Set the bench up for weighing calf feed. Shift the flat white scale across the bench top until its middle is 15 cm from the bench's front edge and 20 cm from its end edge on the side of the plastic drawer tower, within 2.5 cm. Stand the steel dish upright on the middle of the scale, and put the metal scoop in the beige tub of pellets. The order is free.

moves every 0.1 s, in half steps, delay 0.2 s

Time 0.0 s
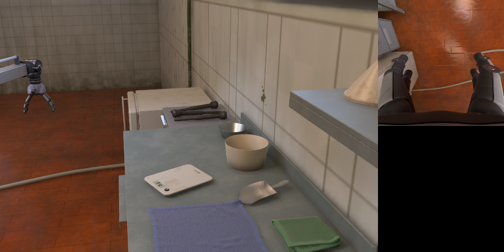C519 R292656782500600500401500484126t518426647i518574647m482574647r482426647e287595758

hold
R514500488499504499500t500506500i500494500m500494500r500506500
R535500467499510499500t500512500i500489500m500489500r500511500
R560500444498516496500t500511500i500489500m500489500r500511500
R578500428497522494500t500509499i500489499m500489499r500510499
R583500422497526494500t500506500i500489500m500489500r500511500
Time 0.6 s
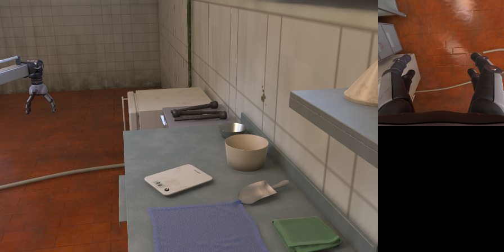C519 R298656778501600499401501489114t518435647i518565647m482565647r482435647e289595755

R589500416495526493500t500505500i500489500m500489500r500511500
R590498414495526493500t500505500i500488500m500488500r500512500
R590498417497526492500t500507500i500489500m500489500r500511500
R591498416497526492500t500508500i500489500m500489500r500511500
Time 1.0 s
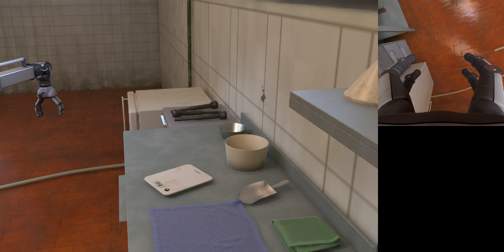C519 R316656760505600496400505508093t518443647i518552647m482552647r482448647e303595741

R591498416497526492500t500508500i500488500m500488500r500512500
R587498417498526493500t500509500i500488500m500488500r500512500
R590498414497526492500t500509500i500488500m500488500r500512500
R590498417497526492500t500509500i500488500m500488500r500512500
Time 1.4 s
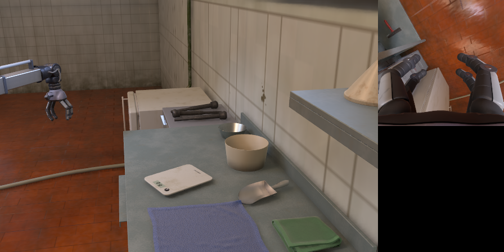C519 R336656742509599493404511527070t518453647i518539647m482539647r482461647e317595726

R590498417498526490500t500510500i500495500m500495500r500506500
R590498417498524490500t500512500i500494500m500494500r500506500
R589496416498524490500t500512500i500496500m500496500r500504500
R589496419500526492500t500503500i500494499m500494499r500506499
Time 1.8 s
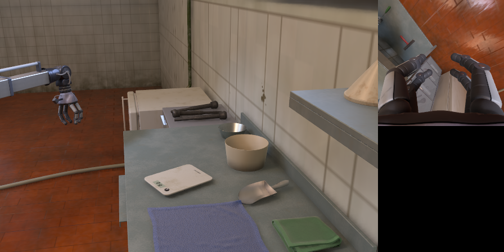C519 R356655723514598489412517545047t518465647i518527647m482527647r482473647e332595711

R589496419501526490500t500512496i500480493m500480493r500520493
R591496416500526489500t500504500i500499500m500499500r500501500
R589498416498524490500t500509498i500492498m500492498r500508498
R589498416500524489500t500498502i500510503m500510503r500490503
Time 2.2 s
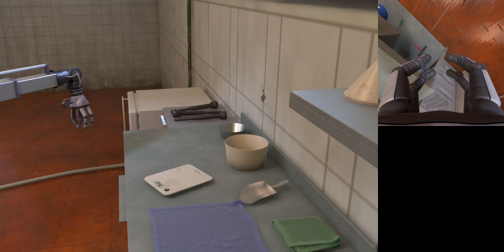C519 R375654705518597487424522561022t518477645i518515644m482515644r482485644e347594696

R590496417501526490500
R589494419501524490500
R591494416500524489500
R587496417501524487500
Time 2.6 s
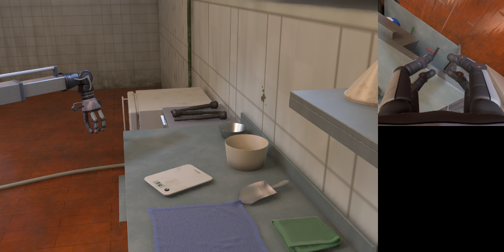C519 R395654687522596483439527574028t518477647i518522646m482522646r482478646e361595681

R591494416502526489500
R590494417502526489500
R589494419502524489500
R590496414501524487500
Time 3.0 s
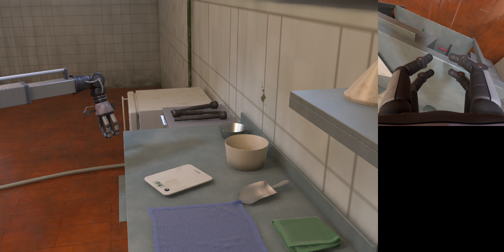C519 R415653669526595480456530584031t518477647i518523646m482523646r482477646e377595667

R590494414501524487500
R591494416504524487500
R589494419504524487500
R587494417504524487500
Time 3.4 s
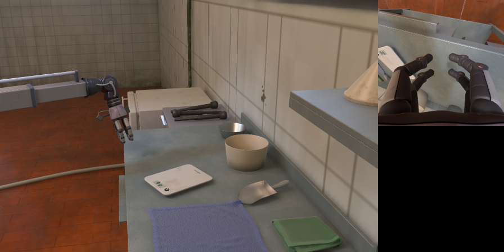C519 R434651650530592477474531591031t518477647i518523646m482523646r482477646e392595653

R587494417504522487500
R590492417504522487500
R591492416504524487500
R590492417504524487500
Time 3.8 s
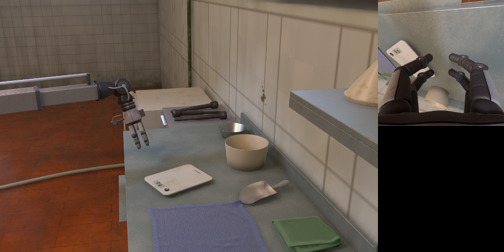C519 R454650632534590474494530595031t518477647i518523646m482523646r482477646e408595639

R587492417505524486500
R587492417505522486500
R590492414505522486500
R593492414505522486500
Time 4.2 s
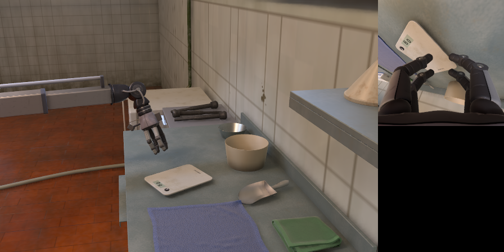C519 R473649614538588471514526596031t518477647i518523646m482523646r482477646e424595625

R590492417505522486500
R589492419505522486500
R587492417505522486500
R590490417506522484500
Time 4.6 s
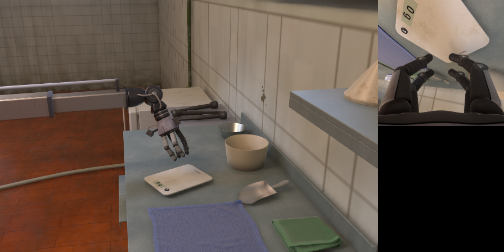C519 R493647595542585468532519593031t518477647i518523646m482523646r482477646e441595610

R590490417506522484500
R587492417506520484500
R590492414506520484500
R589490419508520486500
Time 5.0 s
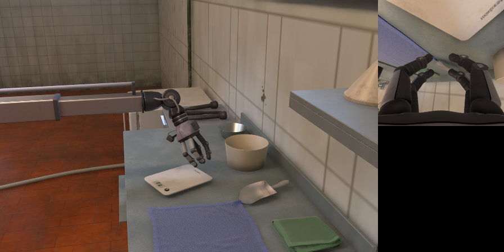C519 R513645577545582465549510587031t518477647i518523646m482523646r482477646e458595596

R591488416509522484500
R587490420509520484500
R580492425506518484500
R564492439505514488500
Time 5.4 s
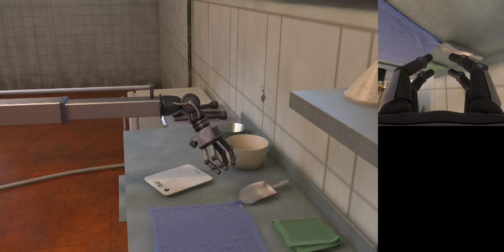C519 R532643558549579463562499578031t518477647i518523646m482523646r482477646e475594581

R546494456502510491500
R529494472503506494500
R511498488
hold
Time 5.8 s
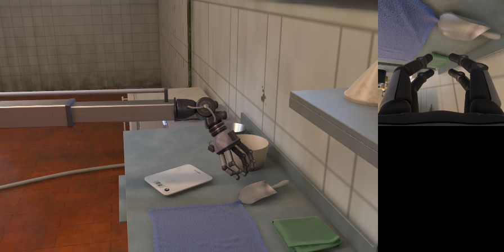C519 R545642547551576461569491572031t518477647i518523646m482523646r482477646e488595570

hold
hold
R500506500e500506503
R500518500e500518503
R500534500e501534501
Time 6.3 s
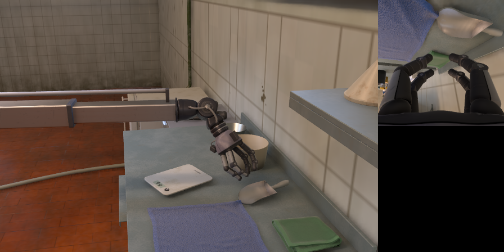C519 R546642546551576461569490571031t518477647i518523646m482523646r482477646e489594569

R501546501e503542500
R500558500e507546498
R500558500e506544497
R500554500e504544498
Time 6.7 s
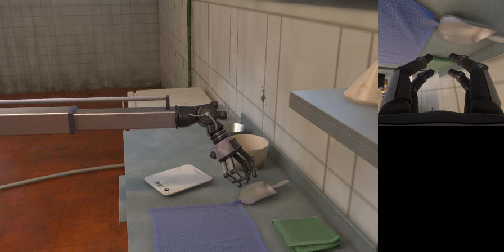C519 R546649546551577461569490572031t518477647i518523646m482523646r482477646e489601569

R500550500e501544501
R500550500e501544501
R500544500e497544503
R500528500e496534504
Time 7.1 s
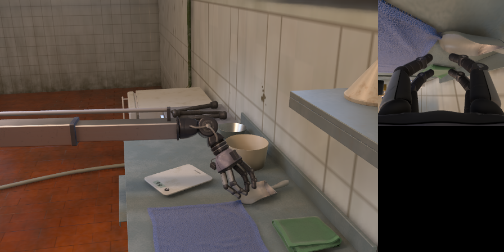C519 R546660546550577462569490571031t518477647i518523646m482523646r482477646e490611568

hold
hold
hold
hold
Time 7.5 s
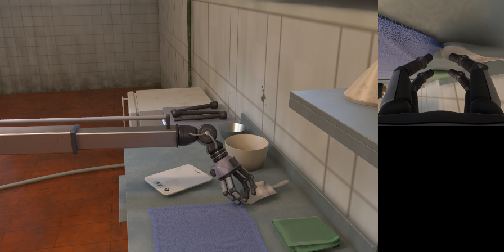C519 R546664546551576461569490571031t518477647i518523646m482523646r482477646e489618569

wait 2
R500502500
R500506500
R500508500
R500508500
R500508500
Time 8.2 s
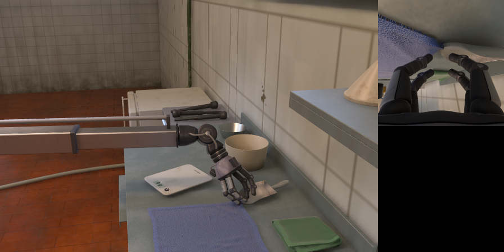C519 R546665546551576461569490572031t518477647i518523646m482523646r482477646e489618569

R500508500
R500508500
R500508500
R500508500
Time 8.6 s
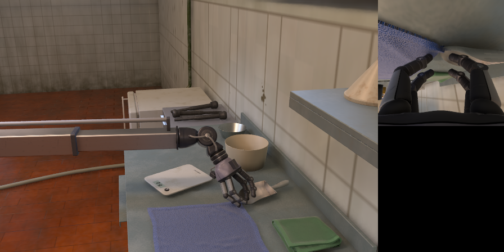C519 R546667546551576461569490572031t518477647i518523646m482523646r482477646e489620569

R500508500500502500500
hold
Ri500499501
Rt501498500
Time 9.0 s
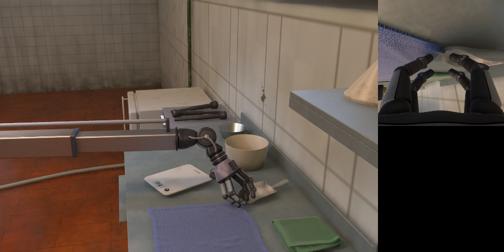C519 R546667546552576460570490571031t518478646i518524646m482523646r482477646e489621569

hold
Ri500498501
Rt501498501
Rt501494501i500502501m500504500r500496500
Rt501487501i500509501m500509500r500491500
R501508499497500503500t501479500i500517501m500514500r500486500
R500506497t501471500i500526501m500517500r500483500
R499506499t501470499i500529500m500513500r500487500
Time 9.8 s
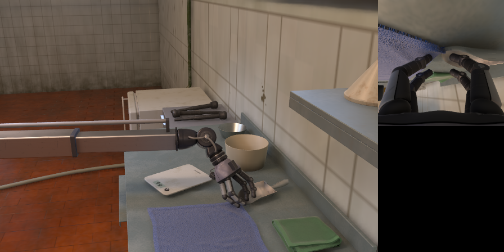C519 R546667546552576460570490571035t518474645i518525646m482529647r482471647e489621569

R500506497500502503500t502473499i500528500
R501506496t502477499i500523499
R501506493
R498506493500500500500t503488501i500504499
